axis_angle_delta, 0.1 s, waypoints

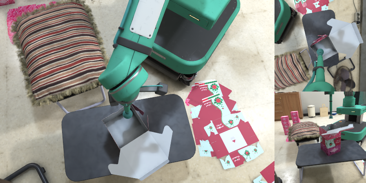R 675 129 523, 1 0 -100, 71 71 1, 40. Camera 822 261 1285, -28 -19 -94, -56 83 1

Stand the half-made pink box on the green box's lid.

position: -0.7 -0.1 0.6; rotation: -0.73 0.67 0.12 0.5
